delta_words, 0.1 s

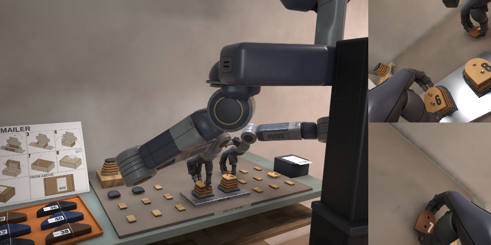R 209 468 1296, -1 100 2, -46 -2 89, 46, tips 15 14 125, 24 76 125, 6 75 125, -10 40 61, -21 40 55. L 73 421 1054, 1 100 3, 47 2 -88, 52, tips 15 -12 124, 24 -80 125, 6 -79 125, -10 -43 56, -22 -42 51. Base. Camera 497, 0 18 98, 100 -1 0

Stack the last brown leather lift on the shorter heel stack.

R right 1 up 5 close 15t502523496i499489498m500489497r500501497l500500498 L right 1 open 7t500504500i500496500m500496500r500500500l501500500 B500500500
